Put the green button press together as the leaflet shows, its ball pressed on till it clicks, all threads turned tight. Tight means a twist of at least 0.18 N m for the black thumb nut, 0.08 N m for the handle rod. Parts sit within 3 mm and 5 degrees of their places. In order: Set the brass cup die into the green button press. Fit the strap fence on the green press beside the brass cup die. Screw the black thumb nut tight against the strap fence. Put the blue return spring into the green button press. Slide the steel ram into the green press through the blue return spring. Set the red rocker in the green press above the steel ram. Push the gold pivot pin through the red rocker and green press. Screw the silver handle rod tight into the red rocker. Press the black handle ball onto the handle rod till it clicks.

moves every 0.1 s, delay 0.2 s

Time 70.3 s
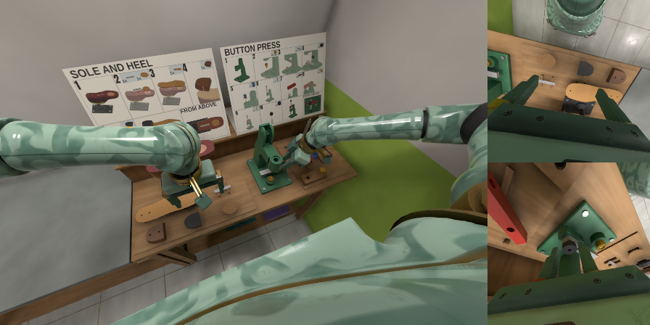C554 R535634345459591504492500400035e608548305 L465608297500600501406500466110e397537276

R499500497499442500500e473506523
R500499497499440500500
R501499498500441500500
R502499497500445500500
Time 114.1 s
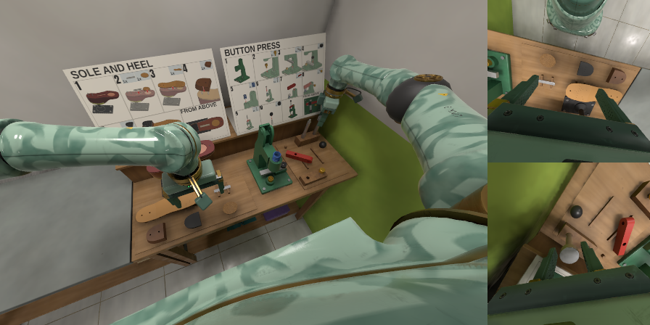C554 R582621393500600500466500406046e583549322 L465609297500600500406500466110e397537276

hold
hold
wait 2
R500487500
R500473500
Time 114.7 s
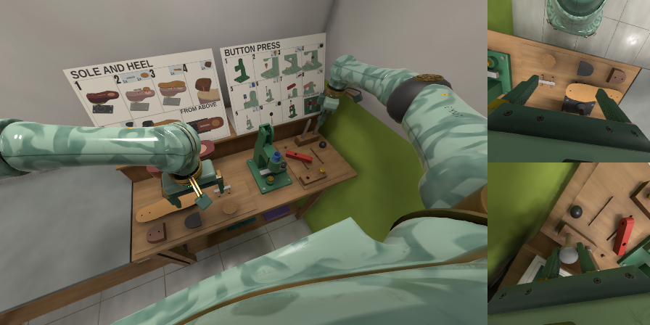C554 R582621392500600500466500406031e583549322 L465609297500600500406500466110e397537276

R499456499
R497445496e515471496
R491441488
R483445478500501500500
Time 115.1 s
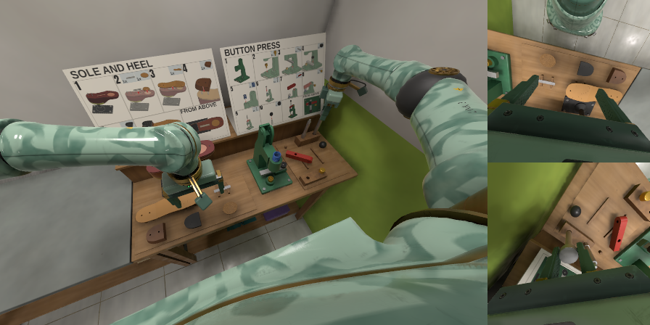C554 R581608392500600500466500406031e588540320 L465609297500600500406500466110e397537276

R474456466500502500500
R467468457
R463476453499501501500
R462478452499502501500
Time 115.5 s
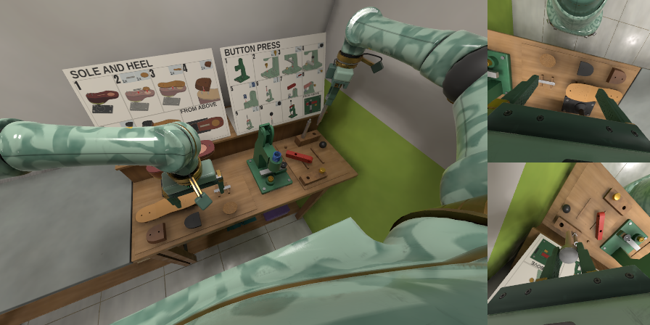C554 R573588382500600501464501407031e600532313 L465608297500600500406500466110e397537276

R461478451
R461479450499502500500
R461479451499502500500
R461479451e499485498
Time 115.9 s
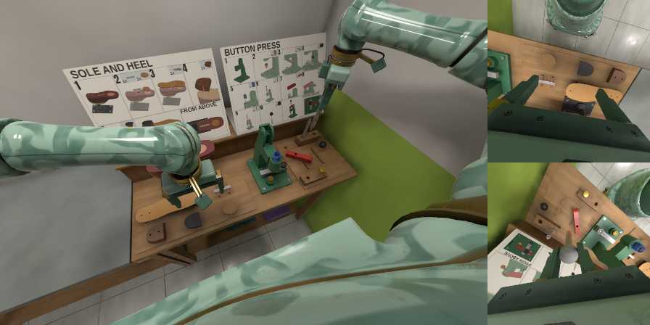C554 R558580363500600501462500407031e606528308 L465608297500600500406500466110e397537276

R460480452499502501500e494483502
R458482453e489483506
R456487458499502500500e482484512
R455492466e475483516
